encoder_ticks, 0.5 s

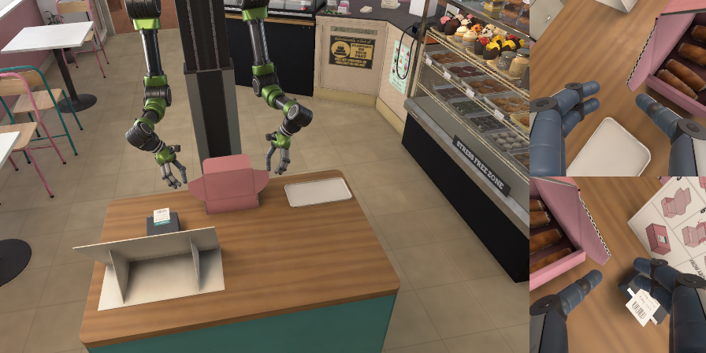R joints 8 7 92 38 -106 12, 579 -164 182, 57 37 -73, 79 -50 37, 36, tips 0 -27 145, 12 26 147, -12 27 146. L joints 14 9 89 39 -111 12, 577 205 183, 54 -37 -76, -79 -53 -30, 42, tips 0 30 145, 12 -29 147, -12 -29 147. Torso joints 781. Base. Camera 1808 10 1123, -78 10 -62, 16 99 -4
2142,2131,3091,2476,843,2184,36,0,-27,145,12,26,147,-12,27,146,2202,2156,3064,2486,787,2182,42,0,30,145,12,-29,147,-12,-29,147,781,0,0,2048

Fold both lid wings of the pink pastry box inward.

2083,2138,3057,2478,889,2225,23,0,-19,146,12,19,147,-12,19,147,2148,2140,3054,2488,853,2200,28,0,23,145,12,-21,147,-12,-21,147,781,0,0,2048
